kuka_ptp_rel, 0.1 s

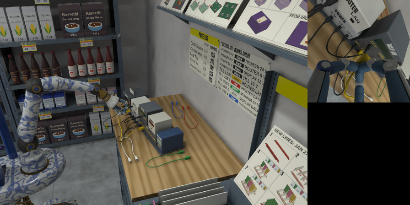R joints -14 14 -10 99 -18 28 89, 653 8 1005, 67 -13 -73, 20 -92 35, 0, tips 0 -9 133, 5 3 131, -8 6 134. Torso joints 397. Base. Camera 236 -1327 1790, 37 80 -46, 90 -43 -2

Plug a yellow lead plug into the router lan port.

PTP_REL {A1 -0.09, A2 1.16, A3 1.31, A4 -0.68, A5 1.09, A6 -0.72, A7 -2.08}
GRIP(0.0)
